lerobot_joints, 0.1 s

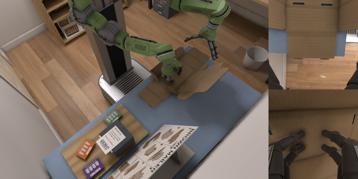R joints -16 -4 56 47 53 -113 -36, 519 0 24, 3 29 -96, -2 96 29, 33, tips 19 -24 146, 18 26 147, -18 26 146, -18 -27 147. L joints 16 -4 61 39 66 -129 34, 514 240 30, -1 -34 -94, -100 -1 2, 126, tips 19 101 128, 18 -103 129, -18 -102 129, -18 102 129. Torso joints 728. Base. Camera 903 -532 939, -44 29 -85, 67 74 -9
{"right_j1.pos": -16.0, "right_j2.pos": -3.8, "right_j3.pos": 55.8, "right_j4.pos": 47.1, "right_j5.pos": 52.8, "right_j6.pos": -113.0, "right_j7.pos": -36.2, "right_grip.pos": 27, "right_thumb_x.pos": 18.6, "right_thumb_y.pos": -23.9, "right_thumb_z.pos": 145.9, "right_index_x.pos": 18.4, "right_index_y.pos": 25.6, "right_index_z.pos": 146.7, "right_middle_x.pos": -18.4, "right_middle_y.pos": 25.9, "right_middle_z.pos": 146.4, "right_ring_x.pos": -18.4, "right_ring_y.pos": -26.6, "right_ring_z.pos": 146.8, "left_j1.pos": 16.3, "left_j2.pos": -3.7, "left_j3.pos": 61.0, "left_j4.pos": 39.4, "left_j5.pos": 65.8, "left_j6.pos": -128.9, "left_j7.pos": 34.2, "left_grip.pos": 100, "left_thumb_x.pos": 18.6, "left_thumb_y.pos": 100.5, "left_thumb_z.pos": 128.0, "left_index_x.pos": 18.4, "left_index_y.pos": -102.8, "left_index_z.pos": 128.7, "left_middle_x.pos": -18.4, "left_middle_y.pos": -102.1, "left_middle_z.pos": 129.3, "left_ring_x.pos": -18.4, "left_ring_y.pos": 102.3, "left_ring_z.pos": 128.8, "t1.pos": 728.1, "forward.pos": 0.0, "left.pos": 0.0, "turn_left.pos": 0.0}

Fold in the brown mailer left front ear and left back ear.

{"right_j1.pos": -15.7, "right_j2.pos": -4.2, "right_j3.pos": 53.9, "right_j4.pos": 47.6, "right_j5.pos": 52.0, "right_j6.pos": -110.0, "right_j7.pos": -38.3, "right_grip.pos": 40, "right_thumb_x.pos": 16.8, "right_thumb_y.pos": -40.3, "right_thumb_z.pos": 149.9, "right_index_x.pos": 18.4, "right_index_y.pos": 26.5, "right_index_z.pos": 146.7, "right_middle_x.pos": -18.4, "right_middle_y.pos": 26.3, "right_middle_z.pos": 146.5, "right_ring_x.pos": -18.4, "right_ring_y.pos": -31.4, "right_ring_z.pos": 147.8, "left_j1.pos": 17.1, "left_j2.pos": -2.2, "left_j3.pos": 59.9, "left_j4.pos": 37.8, "left_j5.pos": 67.9, "left_j6.pos": -128.5, "left_j7.pos": 33.3, "left_grip.pos": 100, "left_thumb_x.pos": 18.7, "left_thumb_y.pos": 101.6, "left_thumb_z.pos": 127.3, "left_index_x.pos": 18.4, "left_index_y.pos": -102.7, "left_index_z.pos": 128.8, "left_middle_x.pos": -18.4, "left_middle_y.pos": -102.5, "left_middle_z.pos": 129.0, "left_ring_x.pos": -18.4, "left_ring_y.pos": 102.4, "left_ring_z.pos": 128.8, "t1.pos": 727.1, "forward.pos": 0.2, "left.pos": 0.0, "turn_left.pos": 0.0}
